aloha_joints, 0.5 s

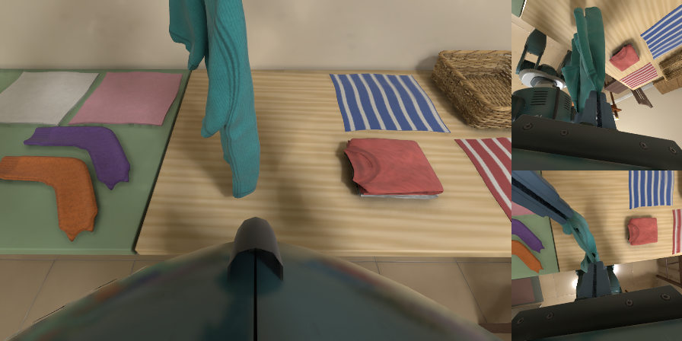R joints 144 6 -93 82 -53 102 -110, 354 22 394, 25 -12 -96, 9 -99 14, 2. L joints 115 22 -77 61 -42 108 -91, 446 61 394, -31 -48 -82, 54 -80 27, 4. Torso joints 308. Base. Head 0 52. Camera 105 0 429, 62 0 -79, 0 -100 0
[2.004, 0.391, -1.342, 1.073, -0.740, 1.884, -1.581, 0.03, 2.510, 0.100, -1.631, 1.436, -0.924, 1.786, -1.921, 0.02, 0.308, 0.000, 0.000, 0.000, -0.001, 0.906]

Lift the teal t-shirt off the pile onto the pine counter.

[2.028, 0.413, -1.378, 1.144, -0.685, 1.888, -1.332, 0.00, 2.473, 0.230, -1.575, 1.547, -0.906, 1.732, -1.974, 0.05, 0.308, 0.000, 0.000, 0.000, 0.001, 0.906]
